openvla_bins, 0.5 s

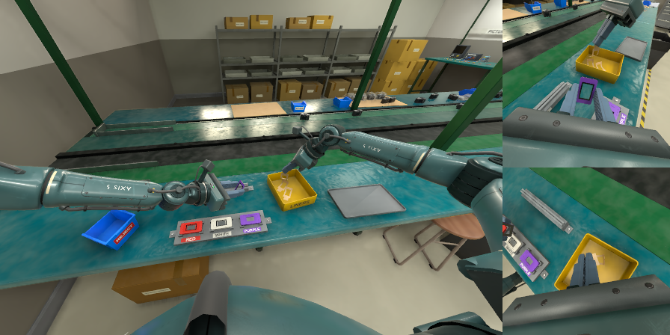R 134 7 643, -52 49 70, 48 -51 71, 1. L -46 70 563, 71 0 71, 55 63 -55, 29. Base. Head -10 40. Camera 533, 0 -77 -64

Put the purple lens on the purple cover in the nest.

144 146 146 136 125 118 6 140 144 123 97 102 191 57 128 128 128 128 128
